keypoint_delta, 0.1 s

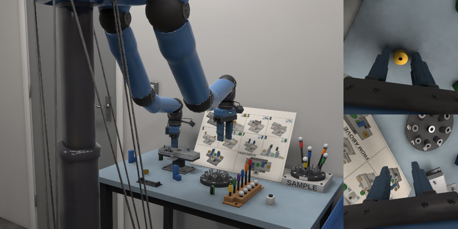R 225 388 1594, 0 100 0, -75 0 -67, 41. L 22 533 1918, 0 100 0, -10 0 -100, 41. Base. Camera 549, 0 18 98, 100 -1 0

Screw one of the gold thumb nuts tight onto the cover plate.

R500500500 L500502500500501501500500501 B500500500
